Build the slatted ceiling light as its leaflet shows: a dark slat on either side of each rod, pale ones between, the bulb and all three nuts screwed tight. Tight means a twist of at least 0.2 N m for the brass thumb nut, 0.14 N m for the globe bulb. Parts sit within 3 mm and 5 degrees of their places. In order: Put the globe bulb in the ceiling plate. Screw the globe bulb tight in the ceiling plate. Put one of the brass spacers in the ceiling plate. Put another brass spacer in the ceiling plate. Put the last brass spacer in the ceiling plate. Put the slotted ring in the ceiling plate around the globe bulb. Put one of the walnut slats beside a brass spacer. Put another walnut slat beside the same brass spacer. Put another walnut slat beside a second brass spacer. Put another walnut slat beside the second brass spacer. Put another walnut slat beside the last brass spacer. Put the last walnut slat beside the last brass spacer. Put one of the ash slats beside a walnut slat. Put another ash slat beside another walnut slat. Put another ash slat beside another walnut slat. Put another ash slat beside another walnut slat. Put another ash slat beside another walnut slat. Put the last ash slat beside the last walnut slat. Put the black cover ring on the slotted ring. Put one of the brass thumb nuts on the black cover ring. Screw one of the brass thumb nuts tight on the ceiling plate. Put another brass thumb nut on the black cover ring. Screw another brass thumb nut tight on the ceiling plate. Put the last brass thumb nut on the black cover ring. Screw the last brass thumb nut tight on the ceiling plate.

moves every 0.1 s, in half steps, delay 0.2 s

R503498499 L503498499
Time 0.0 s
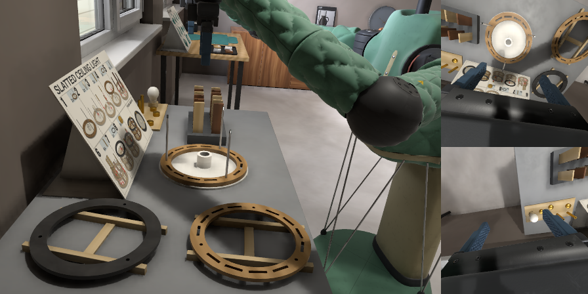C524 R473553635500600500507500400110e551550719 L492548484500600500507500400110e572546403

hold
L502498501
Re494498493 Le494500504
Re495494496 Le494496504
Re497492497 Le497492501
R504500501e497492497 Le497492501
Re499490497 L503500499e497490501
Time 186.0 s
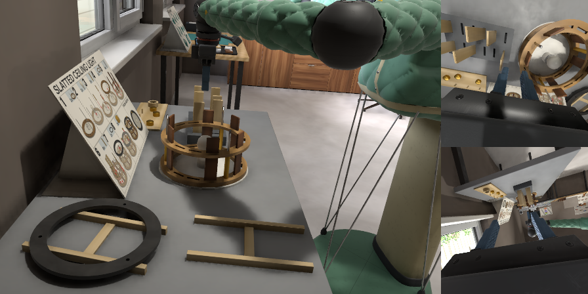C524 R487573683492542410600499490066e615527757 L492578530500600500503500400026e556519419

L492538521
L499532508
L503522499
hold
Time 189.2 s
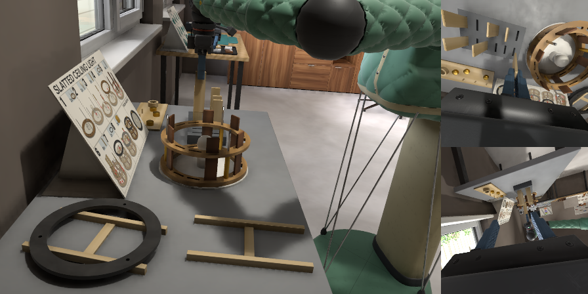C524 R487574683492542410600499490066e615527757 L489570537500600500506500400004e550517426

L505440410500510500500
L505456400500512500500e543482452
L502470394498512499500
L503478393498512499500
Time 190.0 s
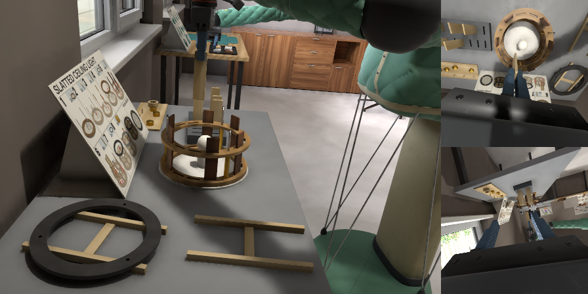C524 R487573683492542410600499490066e615527757 L489552499500600500489500401004e570508404

L504504391500512500500e552510462
L505528404500512500500e543516471
L502546424500510500500
L503570452
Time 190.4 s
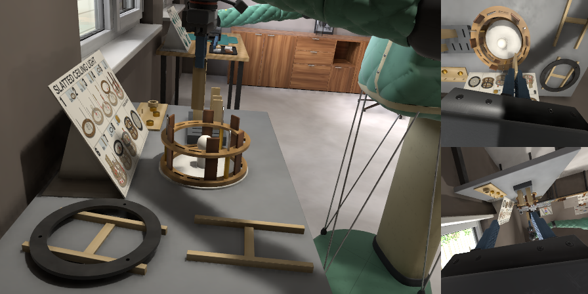C524 R487573683492542410600499490066e615527757 L490552477500600500481500402004e583508394

L503582475
L503572491
L501548496
L503522499
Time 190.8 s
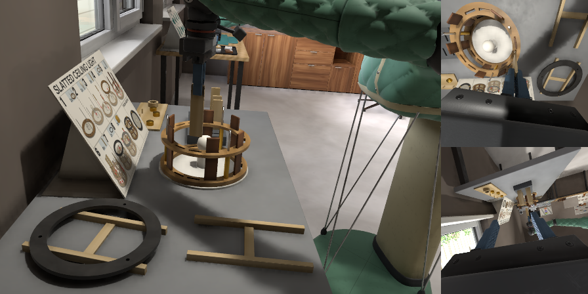C524 R487573683492542410600499490066e615527757 L490567468500600500477500403004e589514390

hold
hold
hold
L501506496
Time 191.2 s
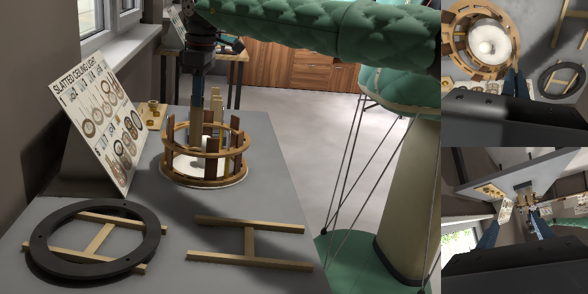C524 R487573683492542410600499490066e615527757 L490572468500600500477500403004e590517390

L501516496
L503518497e489500507
L503512499e489498507
L503506499e489502507
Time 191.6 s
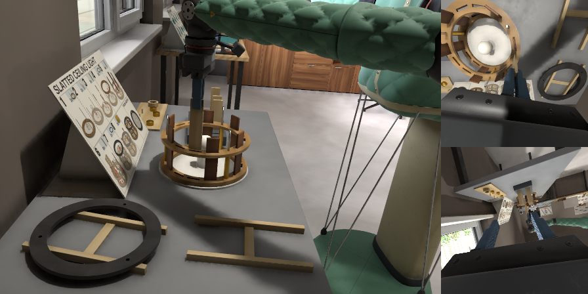C524 R487573683492542410600499490066e615527757 L490574468500600500477500403004e590517390

L503508499e489508507
Le489506507
hold
hold
